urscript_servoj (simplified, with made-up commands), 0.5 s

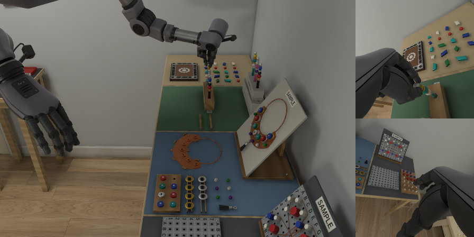R joints -17 71 133 38 -62 46, 430 -399 373, 0 0 -100, 100 0 0, 96, tips 15 -12 123, 26 105 124, 5 106 125, -16 106 122, -40 102 103. L joints 14 23 71 -7 -110 127, 374 541 160, 0 0 -100, 74 -67 0, 7, tips 15 -35 124, 21 -57 125, 5 -57 125, -11 -40 65, -27 -37 58. Torso joints 783. Base. Camera 942 -742 777, -42 72 -55, 87 49 -1
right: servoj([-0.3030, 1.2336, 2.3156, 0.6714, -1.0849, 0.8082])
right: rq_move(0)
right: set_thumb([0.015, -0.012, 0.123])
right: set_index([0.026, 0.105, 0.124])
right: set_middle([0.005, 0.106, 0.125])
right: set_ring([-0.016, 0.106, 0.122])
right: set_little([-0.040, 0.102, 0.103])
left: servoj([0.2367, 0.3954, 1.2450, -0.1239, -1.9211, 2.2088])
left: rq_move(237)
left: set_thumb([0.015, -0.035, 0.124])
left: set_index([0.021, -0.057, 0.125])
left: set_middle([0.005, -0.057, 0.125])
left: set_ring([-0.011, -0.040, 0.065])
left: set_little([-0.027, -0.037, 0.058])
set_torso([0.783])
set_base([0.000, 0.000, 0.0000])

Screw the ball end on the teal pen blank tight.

right: servoj([-0.3045, 1.2348, 2.3161, 0.6708, -1.0839, 0.8099])
left: servoj([0.0274, 0.4175, 1.4875, -0.2124, -1.6691, 1.7864])
left: rq_move(255)
left: set_thumb([0.017, -0.048, 0.120])
left: set_index([0.020, -0.049, 0.123])
left: set_middle([0.005, -0.050, 0.122])
left: set_ring([-0.011, -0.040, 0.059])
left: set_little([-0.027, -0.037, 0.055])
